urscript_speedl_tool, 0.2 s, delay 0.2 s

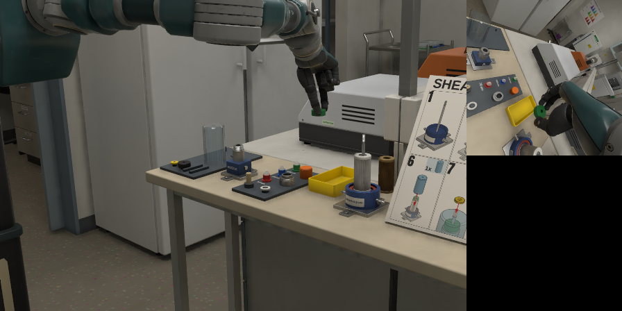R 169 268 1285, 21 98 -5, 28 -1 96, 21, tips 15 29 124, 24 67 125, 6 65 125, -10 43 56, -22 42 51. Base. Camera 462, -1 27 96, 100 4 0

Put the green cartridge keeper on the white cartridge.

speedl(in_tool([-0.187, -0.122, 0.030, 0.03, 0.00, -0.01]), a=5)
rq_move(238)
set_thumb([0.005, 0.018, -0.005])
set_index([-0.001, -0.008, 0.003])
set_middle([0.000, 0.000, 0.000])
set_ring([0.000, 0.000, 0.000])
set_little([0.000, 0.000, 0.000])
set_base([0.000, 0.000, 0.00])
